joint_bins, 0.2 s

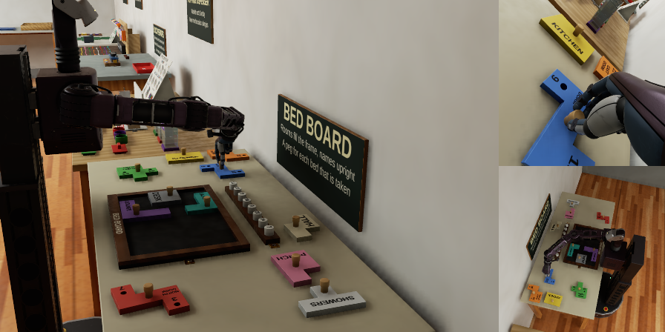R joints 82 -3 -102 50 120 -49 -52, 530 167 43, 0 0 -100, -3 100 0, 11, tips 14 30 105, 19 54 105, 2 53 104, -8 34 56, -18 33 50. Torso joints 626. Base. Camera 80 -1628 641, 28 91 -32, 96 -29 0

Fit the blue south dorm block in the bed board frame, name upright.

132 130 129 133 128 127 132 0 128 128 128 128 128 128 128 128 128 128 128 128 128 128 128 128 128 128 128
